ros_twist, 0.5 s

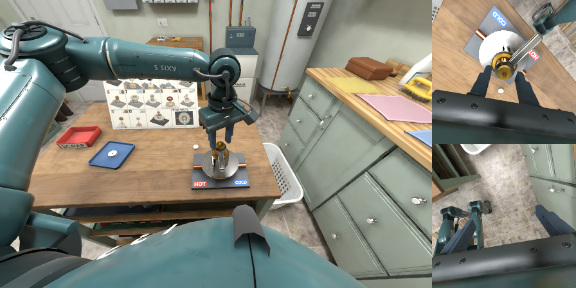R 311 -438 256, 0 0 -100, 0 -100 0, 110. L 421 53 156, -1 0 -100, -66 75 1, 43. Base. Head 10 46. Camera 109 14 470, 69 12 -72, 17 -99 0

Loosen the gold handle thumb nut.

right_twist: {linear: {x: 0.000, y: 0.000, z: 0.000}, angular: {x: 0.00, y: 0.00, z: 0.00}}
right_gripper: {position: 0.110}
left_twist: {linear: {x: -0.002, y: 0.000, z: -0.005}, angular: {x: 0.00, y: -0.02, z: 0.00}}
left_gripper: {position: 0.003}
cmd_vel: {linear: {x: 0.000, y: 0.000}, angular: {z: 0.000}}
head: {pan: 0.00, tilt: 0.00}
